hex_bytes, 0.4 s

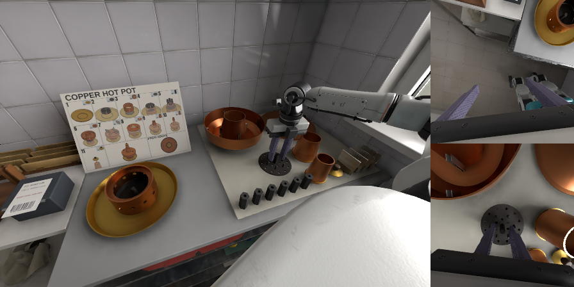R 244 459 469, 0 100 0, 99 0 15, 36. L -390 238 -68, 0 100 0, 77 0 64, 128. Base. Head -40 40. Camera 1367, 0 64 77, 100 0 0

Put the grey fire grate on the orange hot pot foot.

8007FD805800802804FF1800800800800800800000800800800800800
